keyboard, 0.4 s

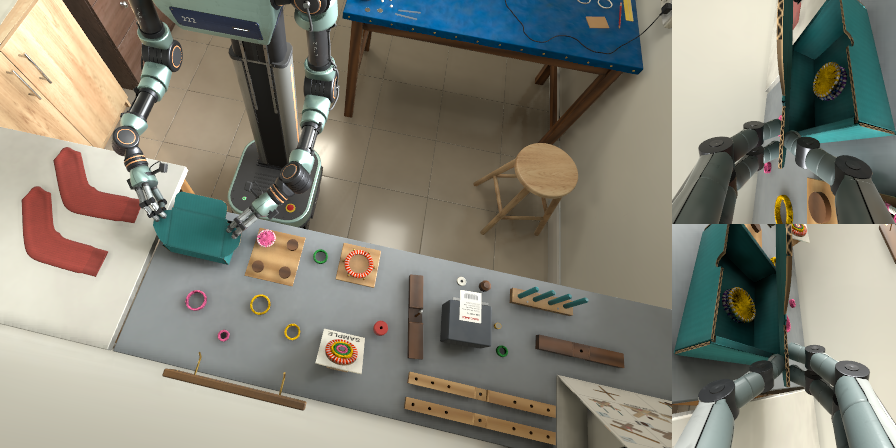R -474 1038 448, 44 34 -83, -11 -90 -43, 0, tips 0 -7 145, 12 9 147, -12 8 146. L -256 1037 399, -75 34 -56, 8 90 44, 0, tips 0 8 145, 12 -8 146, -12 -8 146. Base. Camera 1131, 3 92 38, 100 -3 0

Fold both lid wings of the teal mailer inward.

R> d1 f24 w9 k15 q2 j3 thumb 0 -1 1 L> d2 f24 w9 k15 e2 j3 middle 0 1 0
